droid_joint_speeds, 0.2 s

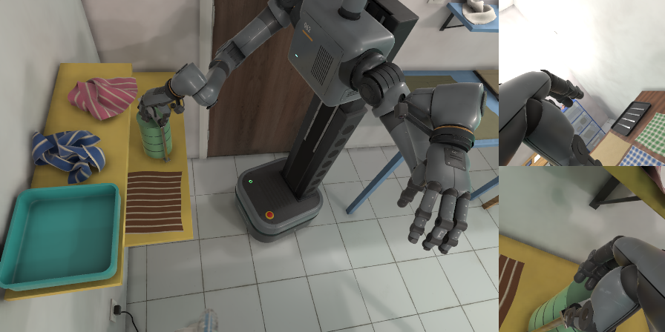R joints 42 15 -39 90 -2 -105 78, 636 -89 247, 4 -3 -100, 80 -60 6, 35, tips 17 21 123, 26 73 125, 6 74 125, -13 40 67. L joints -14 63 61 135 40 -97 39, 357 578 579, 36 35 -86, -61 -61 -50, 96, tips 17 13 122, 29 -106 123, 6 -107 125, -18 -107 121. Torso joints 717. Base. Camera 768 619 1026, -36 -45 -82, -88 45 14

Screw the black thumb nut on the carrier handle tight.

[-0.19, 0.23, 0.01, 0.40, 0.18, 0.33, -0.52, 0.58, 0.000, 0.000, 0.000, 0.000, 0.005, -0.003, 0.000, 0.000, 0.000, 0.000, 0.000, 0.000, 0.00, 0.00, 0.00, 0.01, 0.00, -0.01, 0.00, 0.00, 0.000, 0.000, 0.000, 0.000, 0.000, 0.000, 0.000, 0.000, 0.000, 0.000, 0.000, 0.000, 0.000, 0.000, 0.000, 0.00]
